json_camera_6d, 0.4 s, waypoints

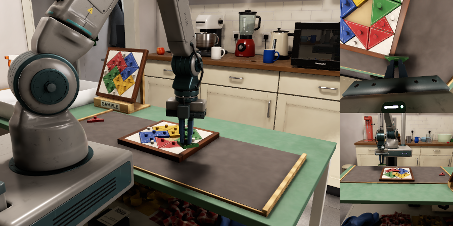R 48 77 906, 1 96 29, 97 7 -25, 10. Base. Camera 423, 0 -96 -29
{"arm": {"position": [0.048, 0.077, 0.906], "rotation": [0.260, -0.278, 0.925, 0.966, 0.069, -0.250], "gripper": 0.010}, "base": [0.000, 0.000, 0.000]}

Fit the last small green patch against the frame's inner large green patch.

{"arm": {"position": [0.035, 0.058, 0.970], "rotation": [0.854, -0.159, 0.496, 0.521, 0.244, -0.818], "gripper": 0.000}, "base": [0.000, 0.000, 0.000]}
